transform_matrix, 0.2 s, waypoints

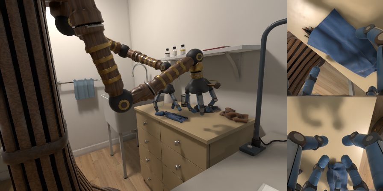R 635 -272 255, 17 0 -99, -69 71 -12, 48, tips 0 -34 178, 34 0 179, 0 34 178, -34 0 179. L 625 28 208, -7 0 -100, 100 3 -7, 123, tips 0 71 182, 146 0 158, 0 -71 183, -144 0 159. Base. Camera 0 -781 494, 48 86 -18, 86 -50 -7
right matrix: -0.700 -0.694 0.171 0.635 -0.704 0.710 -0.001 -0.272 -0.121 -0.121 -0.985 0.255; gripper: 0.048; thumb: 0.000 -0.034 0.178; index: 0.034 0.000 0.179; middle: 0.000 0.034 0.178; ring: -0.034 0.000 0.179
left matrix: -0.027 0.997 -0.074 0.625 1.000 0.027 0.001 0.028 0.003 -0.074 -0.997 0.208; gripper: 0.123; thumb: 0.000 0.071 0.182; index: 0.146 0.000 0.158; middle: 0.000 -0.071 0.183; ring: -0.144 0.000 0.159
base: 0.000 0.000 0.000

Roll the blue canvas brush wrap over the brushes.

right matrix: -0.701 -0.692 0.172 0.635 -0.703 0.712 0.000 -0.272 -0.123 -0.121 -0.985 0.255; gripper: 0.049; middle: 0.000 0.035 0.179; ring: -0.034 0.001 0.179
left gripper: 0.195; thumb: 0.000 0.109 0.179; middle: 0.000 -0.109 0.179; ring: -0.146 0.000 0.158
